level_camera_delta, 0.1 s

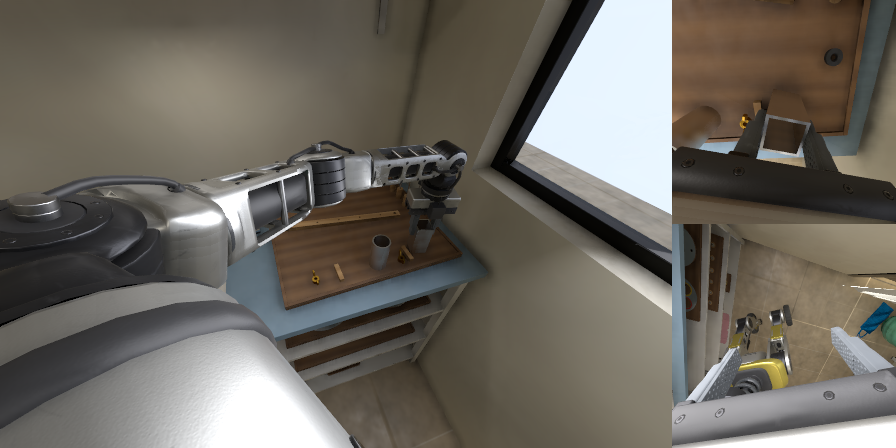R 293 133 -69, 0 100 0, 73 0 -68, 110. L 230 455 457, 0 100 0, 100 0 4, 42. Base. Head 43 44. Camera 539, 0 69 72, 100 0 0

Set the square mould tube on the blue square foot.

L500494500500500500489 B500500500
